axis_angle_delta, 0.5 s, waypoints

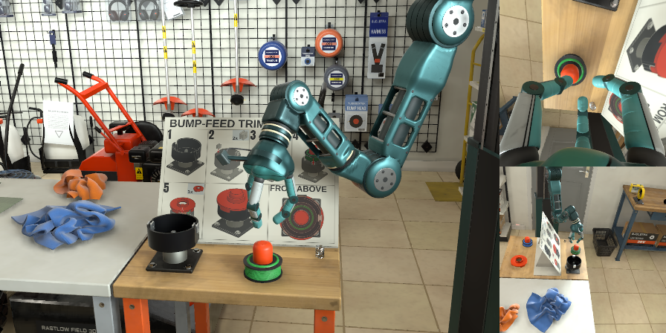R 460 108 967, 10 -7 -99, -54 -84 1, 37, tips 0 -27 153, 23 13 153, -23 13 153. Base. Camera 562 1108 1385, -7 -95 -30, -100 8 -2

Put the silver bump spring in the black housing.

position: -12.9 -3.3 -5.7; rotation: 0.30 0.47 0.83 11.9; gripper: 3.7; thumb: 0.0 0.0 0.0; index: 0.0 0.0 0.0; middle: 0.0 0.0 0.0
base: 0.0 0.0 0.0
